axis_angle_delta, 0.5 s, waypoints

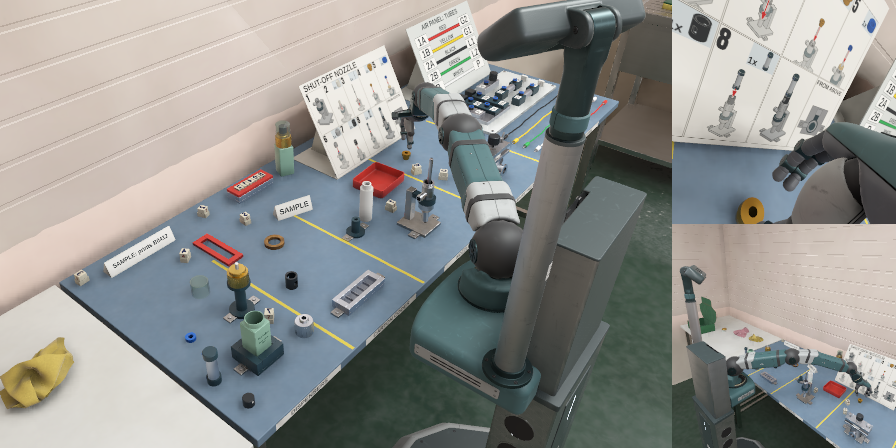R 627 -560 67, 0 0 -100, 70 -71 0, 41, tips 15 19 124, 23 75 125, 7 75 125. Base. Camera -285 953 1058, 50 -63 -60, -78 -62 0

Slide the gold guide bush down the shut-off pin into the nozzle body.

position: 0.1 -0.1 -4.2; rotation: -0.80 -0.60 0.01 0.2; gripper: 4.1; thumb: 0.0 0.0 -0.1; index: 0.0 0.0 0.0; middle: 0.0 0.0 0.0
base: 0.0 0.0 0.0
